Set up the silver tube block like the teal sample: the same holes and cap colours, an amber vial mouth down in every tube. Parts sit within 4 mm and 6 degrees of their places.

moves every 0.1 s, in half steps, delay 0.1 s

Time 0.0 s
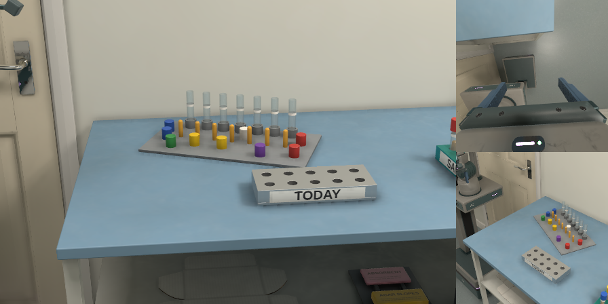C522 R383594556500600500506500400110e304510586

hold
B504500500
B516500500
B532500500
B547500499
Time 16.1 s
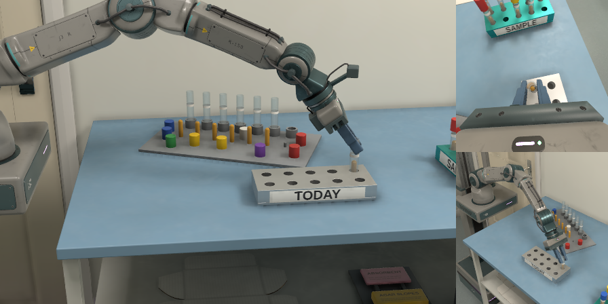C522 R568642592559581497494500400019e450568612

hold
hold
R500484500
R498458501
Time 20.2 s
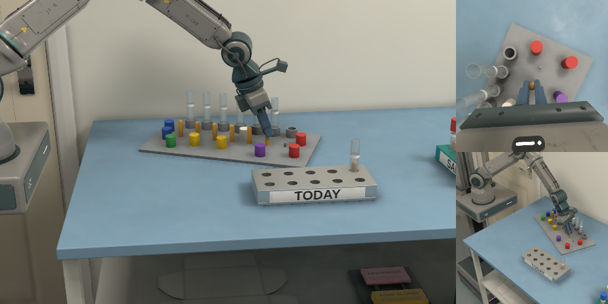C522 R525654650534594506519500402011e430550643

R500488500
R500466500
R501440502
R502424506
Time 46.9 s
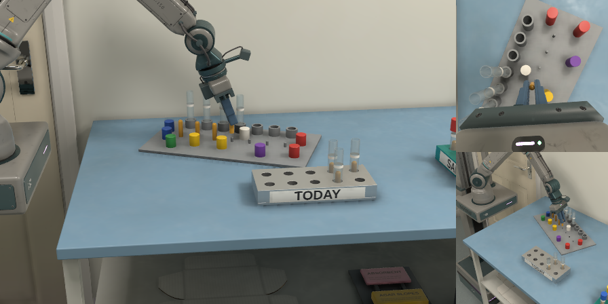C522 R503646657534594506518500402011e414536646

R512414534
R515420548
R521430559e485506527
R519452561
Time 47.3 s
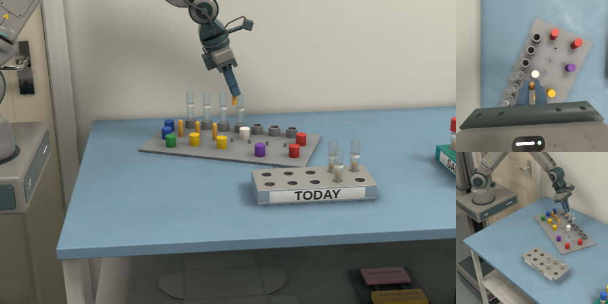C522 R506629665534594506518500402011e408532647

R518480555
R513500538
R507508519
R502508506
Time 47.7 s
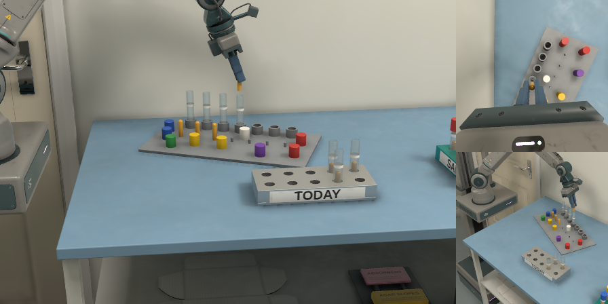C522 R509625675533594506519500402011e408536653

hold
R499504498
hold
hold
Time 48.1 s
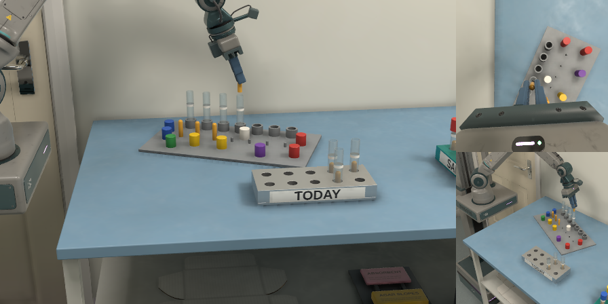C522 R509626675534594506519500402011e409537653

hold
R500502500
R500506500
R500516500
R502522499
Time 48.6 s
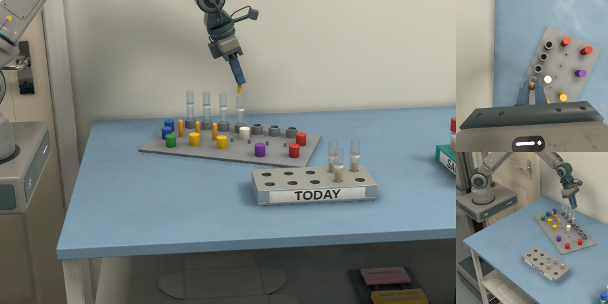C522 R509627675534594506519500402011e409537653

R500526500
R500526500
R500524500
R500518500
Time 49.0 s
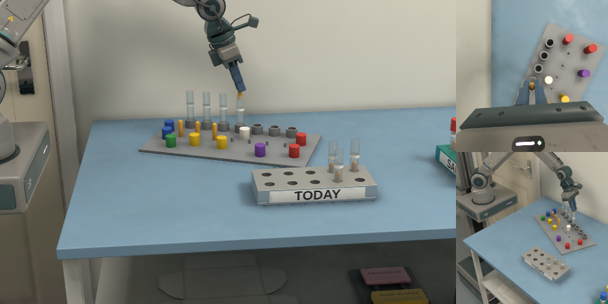C522 R509632675534594506518500402011e410538654

hold
hold
hold
hold
R500500500500498500522
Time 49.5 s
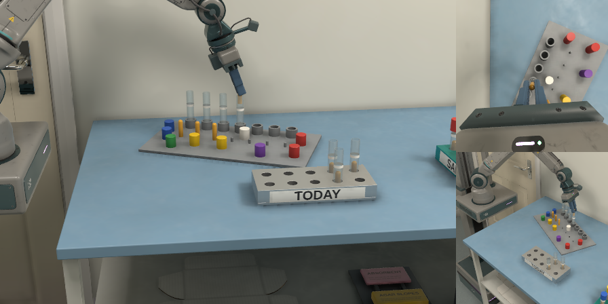C522 R509634675534594506519500402011e411539654

hold
R500500500500500500500
hold
R500502500500498500500
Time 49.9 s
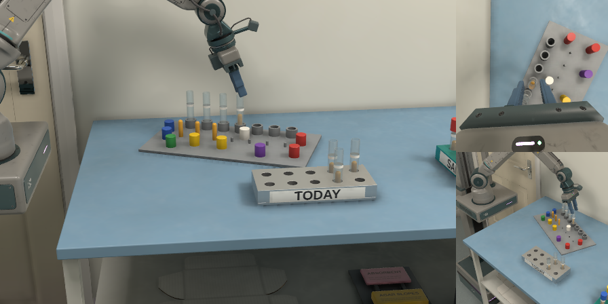C522 R509634675534594506519500402033e411539654

R502516499500486500500
R502530501500472500500
R501536502500464500500
R499530502502464499500
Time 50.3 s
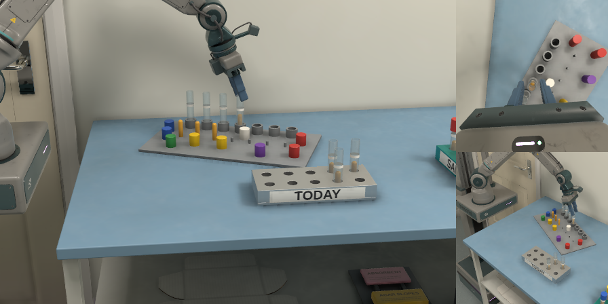C522 R509638675532594510531500405033e413539652

R498516501502476499500
hold
hold
hold
